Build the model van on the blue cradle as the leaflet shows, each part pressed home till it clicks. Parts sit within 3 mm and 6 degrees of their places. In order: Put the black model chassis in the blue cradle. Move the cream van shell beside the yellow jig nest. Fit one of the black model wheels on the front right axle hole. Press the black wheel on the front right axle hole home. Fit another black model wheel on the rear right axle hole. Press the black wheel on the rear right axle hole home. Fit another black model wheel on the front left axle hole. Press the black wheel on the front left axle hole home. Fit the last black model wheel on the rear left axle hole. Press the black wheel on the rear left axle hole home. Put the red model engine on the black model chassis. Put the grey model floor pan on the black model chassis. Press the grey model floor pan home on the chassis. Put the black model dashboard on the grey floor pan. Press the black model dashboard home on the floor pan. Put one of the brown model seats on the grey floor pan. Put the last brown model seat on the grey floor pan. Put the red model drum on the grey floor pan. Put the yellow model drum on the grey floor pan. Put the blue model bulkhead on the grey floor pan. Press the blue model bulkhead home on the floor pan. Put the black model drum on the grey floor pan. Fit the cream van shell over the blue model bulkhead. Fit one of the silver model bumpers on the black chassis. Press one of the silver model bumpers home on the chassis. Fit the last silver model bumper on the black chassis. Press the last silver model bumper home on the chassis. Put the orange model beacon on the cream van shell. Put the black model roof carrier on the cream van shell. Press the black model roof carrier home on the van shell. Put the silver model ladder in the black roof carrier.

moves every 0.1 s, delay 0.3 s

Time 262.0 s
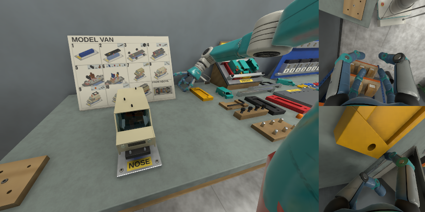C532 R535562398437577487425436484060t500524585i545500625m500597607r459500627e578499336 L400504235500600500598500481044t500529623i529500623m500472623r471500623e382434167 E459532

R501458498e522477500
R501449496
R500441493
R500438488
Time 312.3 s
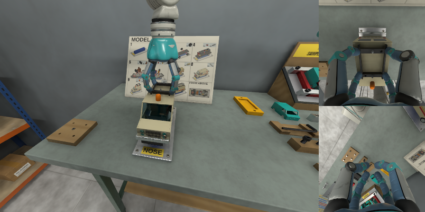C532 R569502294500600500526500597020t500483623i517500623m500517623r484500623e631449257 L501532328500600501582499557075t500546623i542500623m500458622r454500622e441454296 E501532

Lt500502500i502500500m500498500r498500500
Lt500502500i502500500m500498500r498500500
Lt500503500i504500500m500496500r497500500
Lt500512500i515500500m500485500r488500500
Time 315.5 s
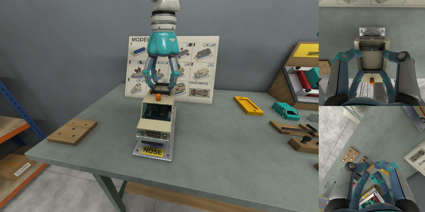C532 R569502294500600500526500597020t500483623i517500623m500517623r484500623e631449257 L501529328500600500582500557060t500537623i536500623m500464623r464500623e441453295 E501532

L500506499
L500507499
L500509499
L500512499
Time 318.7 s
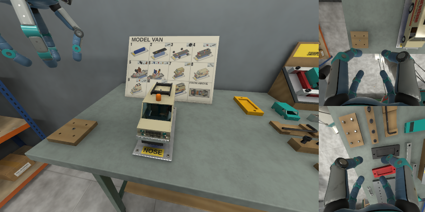C532 R634524279499600500597501524056t500465623i535500623m500535623r465500623e642446210 L443508303501600501582499557060t500537623i537500623m500463623r463500623e382433270 E501532

R556519474500533500500e500503494 L481494491
R556520474500531499500 L490496495
R555519475500530499500
R553519475500528500500
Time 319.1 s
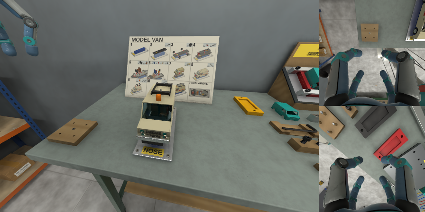C532 R659533267499600500596501472056t500465623i535500623m500535623r465500623e641445205 L431505298501600501582499557060t500537623i537500623m500463623r463500623e372433259 E501532

R550519477500524500500
R545518479500519500500
R540517482500516499500
R533517486500512499500
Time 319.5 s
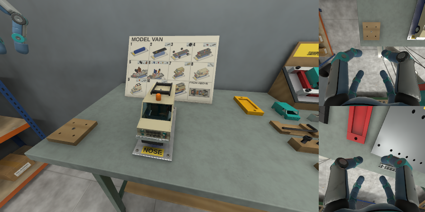C532 R682541256499600500576501435056t500465623i535500623m500535623r465500623e642449209 L430504297500600500582499557060t500537623i537500623m500463623r463500623e372433258 E501532

R526517488500509500500
R516517492500506500500
R508516496
R503510499
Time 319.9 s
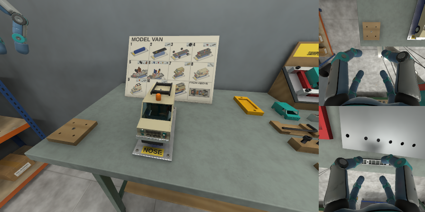C532 R696549249499600500562500422056t500465623i535500623m500535623r465500623e645456218 L430504297500600500582499557060t500537623i537500623m500463623r463500623e372433258 E501532

R501503499500500499500
R499499499
hold
hold
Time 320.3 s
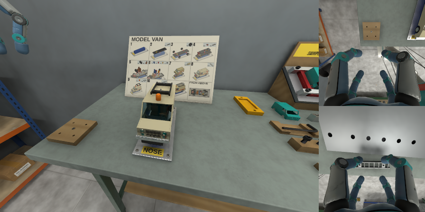C532 R699554248500600500560500420056t500465623i535500623m500535623r465500623e645460221 L430504297500600500582500557060t500537623i537500623m500463623r463500623e372433258 E501532

hold
R500499500
R500499500
R500499501
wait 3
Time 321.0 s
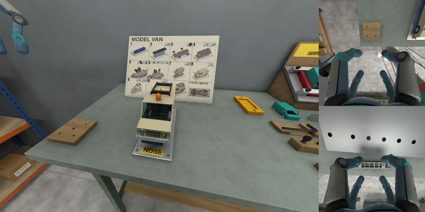C532 R698554248500600500560500420056t500465623i535500623m500535623r465500623e645460220 L430504297500600500582500557060t500537623i537500623m500463623r463500623e372433258 E501532

R499504496500501500500t500505500i495500500m500495500r504500500
R499508494
R500511496500501500500r505500500
R500512498t500504500i495500500m500496500r504500500
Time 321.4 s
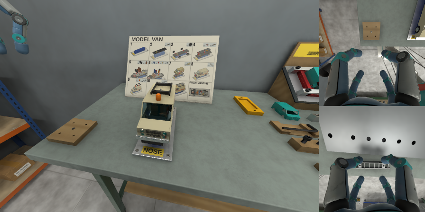C532 R698555248500600500560500420055t500466623i535500623m500534623r466500623e645460220 L430504297500600500582500557060t500537623i537500623m500463623r463500623e372433258 E501532

R500512499t500504500m500496500r504500500
R500509500t500504500i496500500m500496500r504500500
R500505500t500504500i496500500m500496500r504500500
R499503500t500504500i496500500m500496500r504500500
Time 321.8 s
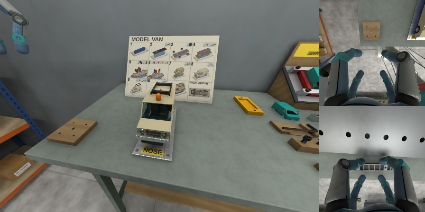C532 R698560247500600500559500419043t500472623i529500623m500529623r471500623e646463222 L430504297500600500582500557060t500537623i537500623m500463623r463500623e372433258 E501532

R499503500t500504500i496500500m500496500r504500500
Rt500504500i496500500m500496500r504500500
R500503501t500504500i496500500m500496500
Rt500504500i496500500m500496500r504500500
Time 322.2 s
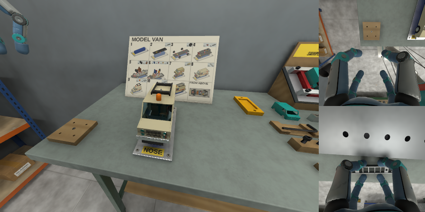C532 R698562247500600500559500419034t500477623i524500623m500525623r475500623e646464223 L430504297500600500582499557060t500537623i537500623m500463623r463500623e372433259 E501532

Rt500499500i498500500m500501500r499500500
Rt500512494i482500491m500483492r517500492
R498501500t500524485i467500478m500467478r533500479
R496491501t500531477i460500465m500459465r541500466
R491479504500499500500t500529479i461500467m500460467r540500468
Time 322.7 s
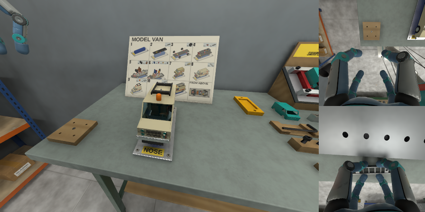C532 R699562247500600500559500419028t500480622i520500622m500521622r478500622e646464223 L430504297500600500582499557060t500537623i537500623m500463623r463500623e372433259 E501532

R478475511500497500500i462500469
R464479518500495500500
R454483524500492500500t500527481
R448485527500490501500
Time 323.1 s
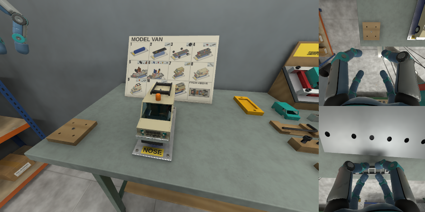C532 R694555250500600500561500421023t500483621i518500621m500520621r479500621e645458219 L430504297500600500582500557060t500537623i537500623m500463623r463500623e372433259 E501532

R444487529500489501500
R443488530500489500500
R443489531500488500500
R443489530499487500500
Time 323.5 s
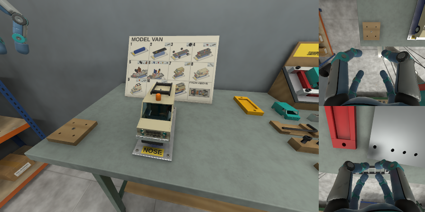C532 R672549262500600500571500430023t500483621i518500621m500520621r479500621e643450212 L430504297500600500582500557060t500537623i537500623m500463623r463500623e372433259 E501532

R443489530499486500500
R443489530500485501500
R443488529500484501500
R442488528500484500500e500506528
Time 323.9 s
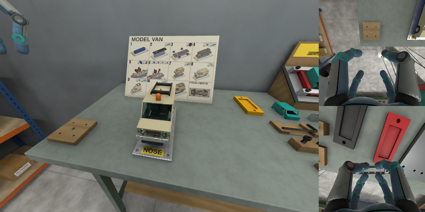C532 R647545275501600499584499445023t500483621i518500621m500520621r479500621e643451215 L430504297500600500582500557060t500537623i537500623m500463623r463500623e372433259 E501532

R441489528500484500500e498506535
R441488527500484500500e495506539
R441489525500484501500i463501470m499460467r540501467
R440488524500483501500
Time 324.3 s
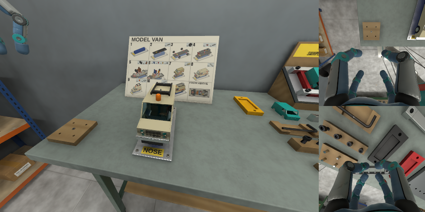C532 R621540288500600500594500467023t500483621i518500621m500520621r479500621e643454228 L430505297500600500582499557060t500537623i537500623m500463623r463500623e372433259 E501532

R440489523500483500500
R439489522500483500500
R439488521500484500500e473504550
R439488520500484500500e469501548
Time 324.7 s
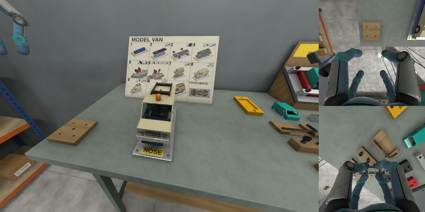C532 R596536299500600500600500492023t500483621i518500621m500520621r479500622e639457247 L430505297500600500582500557060t500537623i537500623m500463623r463500623e372433259 E501532

R438488519500484500500e463501547
R437488518500484501500
R438488516500485501500
R438489515500486500500i463501470m499460466r540501466
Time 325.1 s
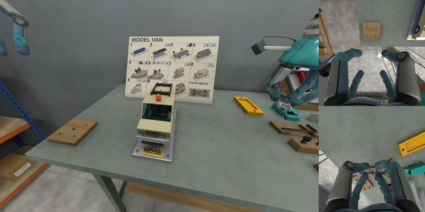C532 R569531309500600499599500516023t500483621i518500621m500520621r479500622e625459268 L430505297500600500582500557060t500537623i537500623m500463623r463500623e372433259 E501532

R437488516501487500500i463501470m499460466r540501466
R437488515500488500500i463501470m499460466r540501466
R439489514500488501500i463501470m499460466r540501466e445498523
R442491514501489501500i463501470m499460466r540501466
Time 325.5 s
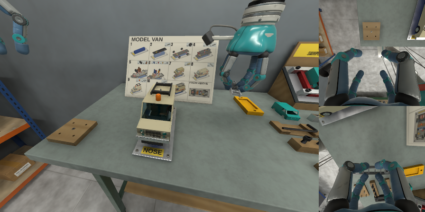C532 R542527317500600499593500537023t500483621i518500621m500520621r479500621e605460285 L430504297500600500582500557060t500537623i537500623m500463623r463500623e372433258 E501532

R448492513501492500500i463501470m499460466r540501466
R454495511500493500500t500527482i463501470m499460466r540501466
R461499509500494500500i463501470m499460466r540501466
R468503507501496501500i463502470m498460466r540501466
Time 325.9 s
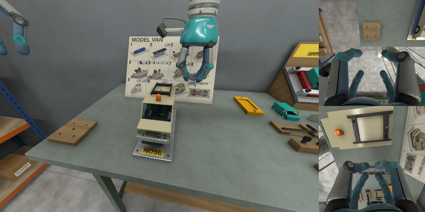C532 R516524323500600499586501551023t500483621i518500621m500520621r479500621e581460293 L430505297500600500582500557060t500537623i537500623m500463623r463500623e372433258 E501532

R480508504501498501500i463502471m498460466r540501466
R490513502i463502471m498460466r540501466
R497509500i463502471m498460466r540502466
R500502500i463502471m498460466r540502466
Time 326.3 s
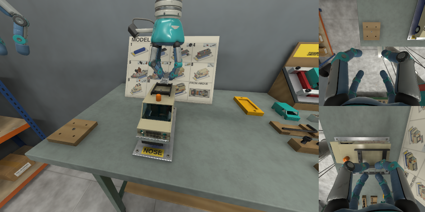C532 R503525327500600499582501557023t500483621i518500621m500520621r479500621e567463295 L430505297500600500582500557060t500537623i537500623m500463623r463500623e372433258 E501532

Ri463502471m498460466r540502466
R500499499i463502471m498460466r540502466
Ri463502471m498460466r540502466
Ri463502471m498460466r540502465
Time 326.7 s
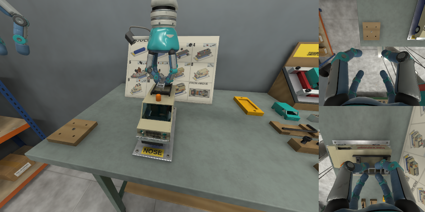C532 R502528327499600499582501557023t500483621i518500621m500520621r479500621e566465295 L430505297500600500582500557060t500537623i537500623m500463623r463500623e372433258 E501532

R500498498i463502471m498460466r540502465
Rt499526482i463502471m498460465r540502465
Ri463502471m498460465r540502465
Ri463502471m498460465r540502465
